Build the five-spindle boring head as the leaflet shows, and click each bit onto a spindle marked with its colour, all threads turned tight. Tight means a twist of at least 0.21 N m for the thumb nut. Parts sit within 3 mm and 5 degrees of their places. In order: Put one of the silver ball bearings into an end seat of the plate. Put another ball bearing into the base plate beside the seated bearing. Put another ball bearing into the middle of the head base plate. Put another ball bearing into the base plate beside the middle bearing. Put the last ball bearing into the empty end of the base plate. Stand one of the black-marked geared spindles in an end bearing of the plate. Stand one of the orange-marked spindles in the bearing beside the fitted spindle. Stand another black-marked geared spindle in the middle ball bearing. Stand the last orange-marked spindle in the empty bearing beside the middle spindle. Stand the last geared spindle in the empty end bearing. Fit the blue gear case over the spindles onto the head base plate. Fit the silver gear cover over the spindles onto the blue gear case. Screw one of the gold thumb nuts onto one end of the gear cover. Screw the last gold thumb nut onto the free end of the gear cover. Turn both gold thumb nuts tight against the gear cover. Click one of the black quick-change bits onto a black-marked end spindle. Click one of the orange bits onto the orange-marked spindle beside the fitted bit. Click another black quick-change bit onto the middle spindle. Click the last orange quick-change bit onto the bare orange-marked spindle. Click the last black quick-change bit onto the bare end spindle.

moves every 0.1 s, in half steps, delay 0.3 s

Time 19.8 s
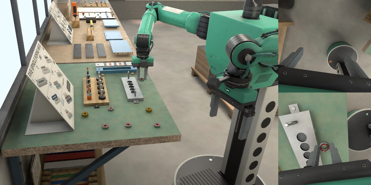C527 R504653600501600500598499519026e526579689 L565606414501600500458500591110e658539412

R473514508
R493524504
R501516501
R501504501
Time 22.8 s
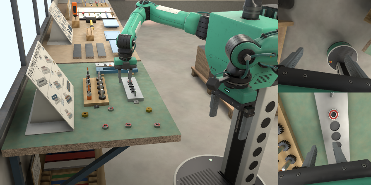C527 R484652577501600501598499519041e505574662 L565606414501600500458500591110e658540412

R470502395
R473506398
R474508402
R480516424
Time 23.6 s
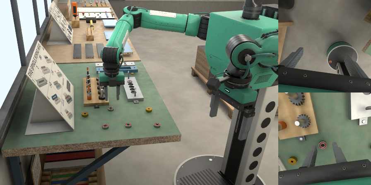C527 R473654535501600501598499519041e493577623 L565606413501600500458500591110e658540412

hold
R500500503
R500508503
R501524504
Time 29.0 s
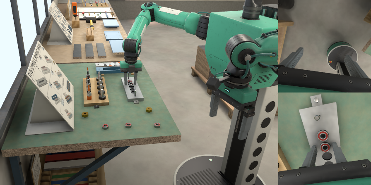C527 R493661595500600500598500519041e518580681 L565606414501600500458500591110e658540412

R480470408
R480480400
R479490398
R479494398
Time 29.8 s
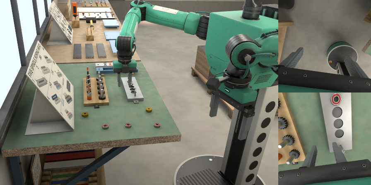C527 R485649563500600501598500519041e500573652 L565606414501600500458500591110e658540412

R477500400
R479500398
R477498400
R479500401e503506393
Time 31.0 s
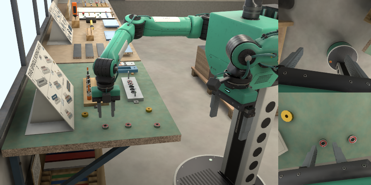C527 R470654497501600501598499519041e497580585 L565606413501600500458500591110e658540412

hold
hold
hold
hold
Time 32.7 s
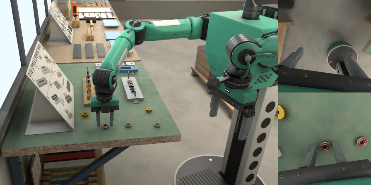C527 R469664497500600500598500519041e497586582 L565606414501600500458500591110e658540412

R500498503
hold
hold
R503494503
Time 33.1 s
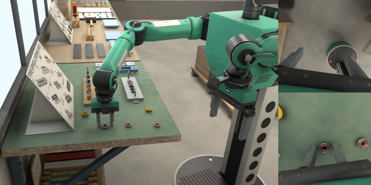C527 R469664497500600500598500519038e497586582 L565606414501600500458500591110e658540412

R503480506
R504466513
R510456542
R519454569
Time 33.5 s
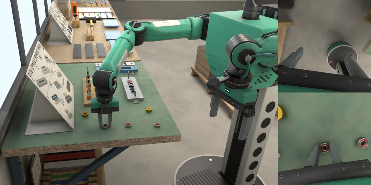C527 R469664497500600500598500519027e497586582 L565606414501600500458500591110e658540412

R522458588
R526468598
R528474601
R528478601
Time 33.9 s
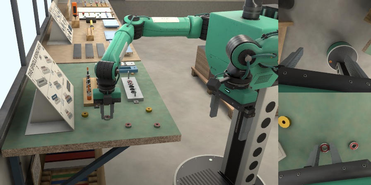C527 R472656505500600500598500519027e495580593 L565606413501600500458500591110e658540412

R527480602e503476594
R527482602
R528482601
R528482604
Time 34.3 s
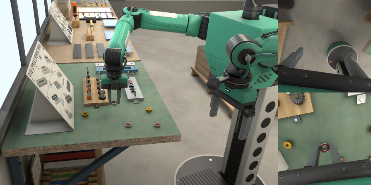C527 R477650526500600500598500519027e493574615 L565606414501600500458500591110e658540412

R528482604
R527484602
R527486602
R527488602
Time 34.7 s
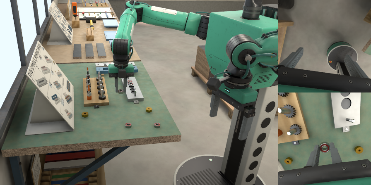C527 R484645550500600500598500519027e497570643 L565606414501600500458500591110e658540412

R528496601e546508590
R529508598e550508586
R522526579
R515542556
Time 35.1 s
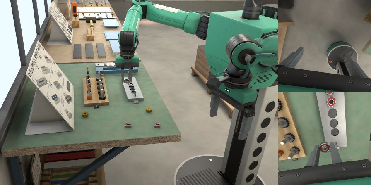C527 R490643572500600500598500519027e507571665 L565606414501600500458500591110e658540412

R508544530
R505536509
R503518500
hold
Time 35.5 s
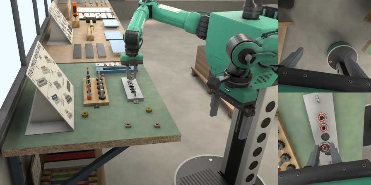C527 R494650588500600500598500519027e514576676 L565606414501600500458500591110e658540412

R501498501
hold
hold
hold
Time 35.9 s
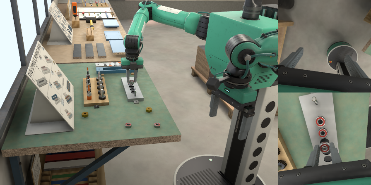C527 R495654588500600500598500519027e514576676 L565606414501600500458500591110e658540412

R501498499
hold
R501498499
hold
hold
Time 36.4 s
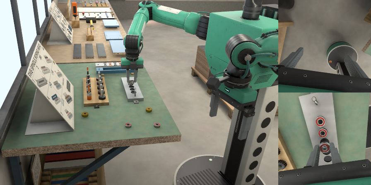C527 R495654588500600500598500519027e514576676 L565606414501600500458500591110e658540412

hold
R501512501
R501526501
R503526503
R503522503
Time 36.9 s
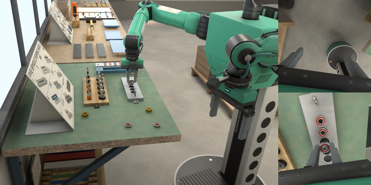C527 R494654587500600500598500519027e514576675 L565606414501600500458500591110e658540412

R501518501
R501514501
R501508501
hold
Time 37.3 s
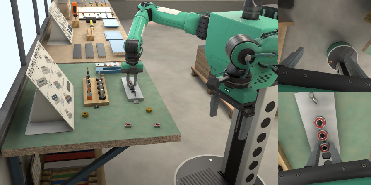C527 R495660588500600500598500519027e513578675 L565606414501600500458500591110e658540412

hold
hold
R501504501500500500514
hold
hold
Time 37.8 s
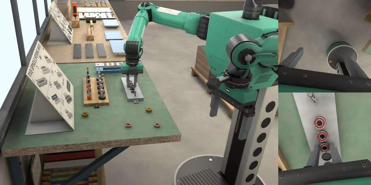C527 R495661588500600500598500519027e513579675 L565606414501600500458500591110e658540412

hold
R504494502
R506476500
R502450487e495478491
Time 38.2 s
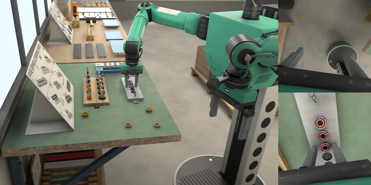C527 R494661588500600500598500519040e513579675 L565606414501600500458500591110e658540412

R501430465e482468471
R501432441e469468450
R500450416e456472427
R500468401e449478404
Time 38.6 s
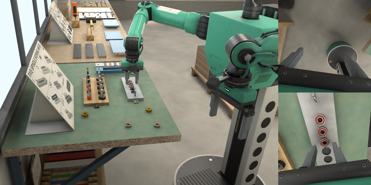C527 R494654586500600500598500519041e513577674 L565605414501600500458500591110e658540412

R502482394e451482394
R502494394e457490391
R502500394e463496393
R502504394e469502391
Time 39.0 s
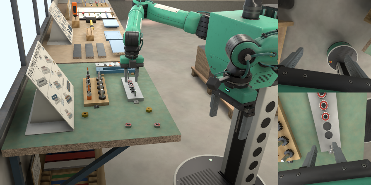C527 R494644566500600500598500519041e504571659 L565606414501600500458500591110e658539412

R502506394e476504390
R500506395499500501503e483506391
R502506397e490508393
R502508397e496512394
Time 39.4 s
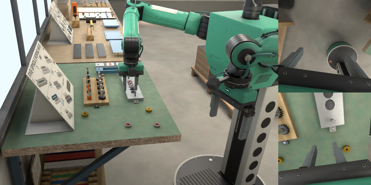C527 R494644542500600501598500519041e496569635 L565606414501600500458500591110e658540412

R502512397e502518394
R500522401e507522397
R499534409
R501540435
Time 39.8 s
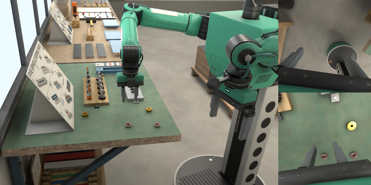C527 R494647515500600501598500519044e493571606 L565606414501600500458500591110e658540412

R500540467
R499530493
R500512503
hold
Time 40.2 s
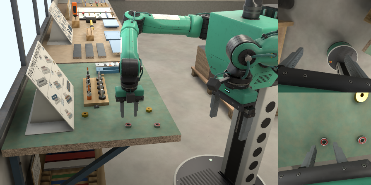C527 R494654500500600501598500519044e495576591 L565606413501600500458500591110e658539412

hold
hold
hold
hold
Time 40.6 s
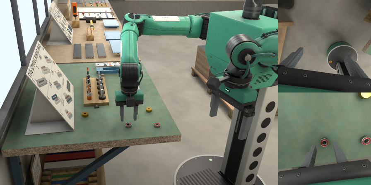C527 R494657500500600500598500519044e495578590 L565606414501600500458500591110e658539412

R500498506
hold
hold
hold
R501516501
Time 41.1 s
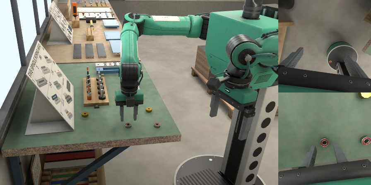C527 R493657500500600500598500519044e495578590 L565606414501600500458500591110e658539412

R501530501
R500532503
R500524503
R501514504
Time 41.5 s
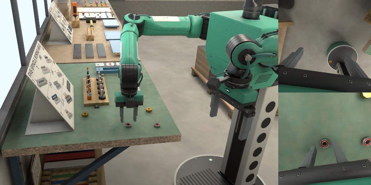C527 R494660500500600500598500519044e495579590 L565606414501600500458500591110e658539412

hold
R501498501
R501498501500500500460
R501498501500500500460
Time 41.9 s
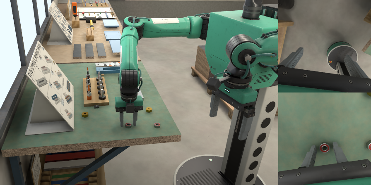C527 R493664500500600500598500519044e495582589 L565606414501600500458500591110e658539412

R500498503500500500466
hold
R501494504
R501480504
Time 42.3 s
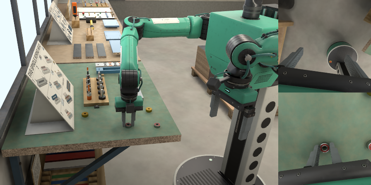C527 R493664500500600500598500519027e495582589 L565606414501600500458500591110e658539412

R501464510
R502450536
R503444564
R502448584
R503458596e494466589
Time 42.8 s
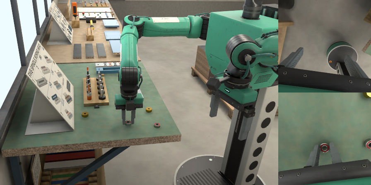C527 R493661501500600500598500519027e495580590 L565606413501600500458500591110e658539412

R504468601
R504472601
R503476602
R503478605
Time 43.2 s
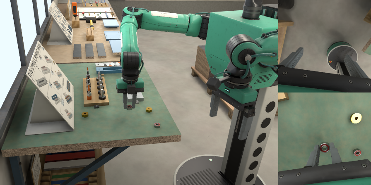C527 R494650518499600500598501519027e493572608 L565606414501600500458500591110e658540412

R504480604
R504482604
R503484605e530494599
R504488604e535498600
